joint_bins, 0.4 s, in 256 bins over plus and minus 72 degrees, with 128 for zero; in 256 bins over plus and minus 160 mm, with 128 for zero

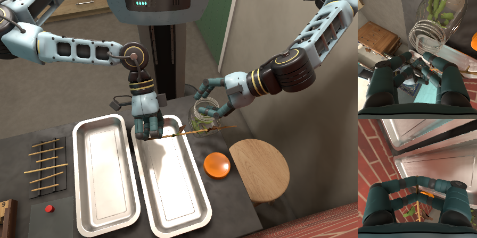R joints 88 31 -99 117 40 -74 -80, 515 -23 98, 67 13 -73, -74 11 -66, 0, tips 19 -6 108, 19 6 108, -19 6 108, -19 -6 108. L joints 95 61 -99 105 -44 64 58, 433 116 155, -16 -72 -67, 84 26 -48, 21, tips 18 18 132, 19 -18 132, -19 -18 131, -19 17 131. Torso joints 611. Base. Camera 771 31 635, -52 2 -86, 5 100 0

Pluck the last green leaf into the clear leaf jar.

128 128 128 128 128 128 128 0 128 128 128 128 128 128 128 128 128 128 128 128 130 120 128 119 132 129 123 47 128 128 128 128 128 128 128 128 128 128 128 128 128 128 128 128
